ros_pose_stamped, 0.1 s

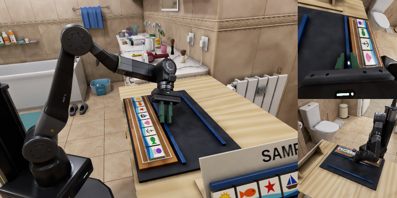R 537 160 31, 14 -70 -70, -84 -45 29, 18. Base. Camera 663 -418 430, -28 85 -45, 96 28 -6
pose: {position: {x: 0.5373, y: 0.1600, z: 0.0313}, orientation: {x: 0.817, y: -0.427, z: 0.242, w: 0.303}}
gripper: {position: 0.0185}
base: {forward: 0.0000, left: 0.0000, turn_left: 0.000}

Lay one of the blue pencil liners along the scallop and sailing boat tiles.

pose: {position: {x: 0.5377, y: 0.1607, z: 0.0338}, orientation: {x: 0.807, y: -0.460, z: 0.287, w: 0.232}}
gripper: {position: 0.0179}
base: {forward: -0.0001, left: 0.0001, turn_left: 0.000}
